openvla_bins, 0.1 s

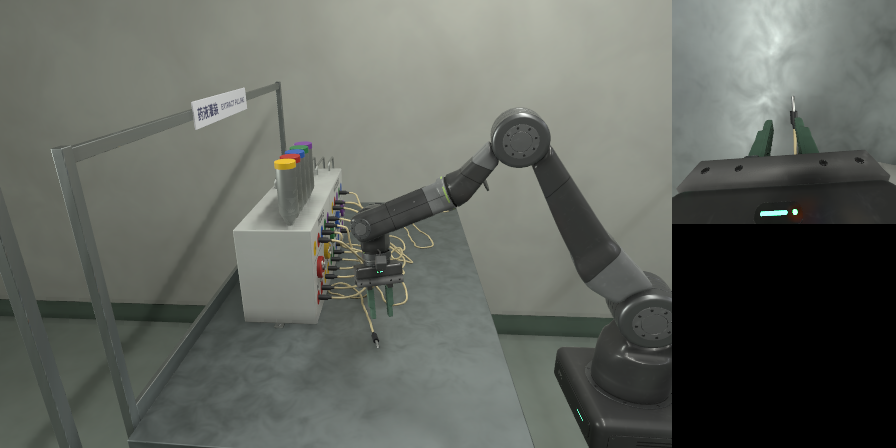R 110 214 1126, 10 98 15, -99 11 -11, 30. Base. Camera 686, -5 -93 -36

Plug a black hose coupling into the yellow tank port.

128 129 128 128 128 128 70 128 128 128
